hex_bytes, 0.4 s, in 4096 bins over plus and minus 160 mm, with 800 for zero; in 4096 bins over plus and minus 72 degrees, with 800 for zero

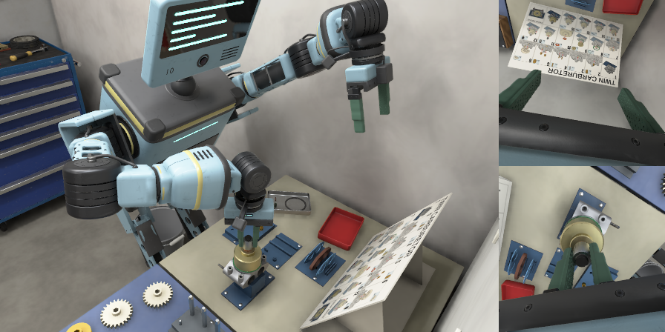R 18 663 630, 1 100 -1, -100 1 2, 23. L 283 360 719, 24 95 -21, 67 0 74, 110. Base. Camera 833, 2 57 82, 100 -3 0

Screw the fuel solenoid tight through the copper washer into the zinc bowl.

8007F8802801803A13AE7800800800800800800000800800800
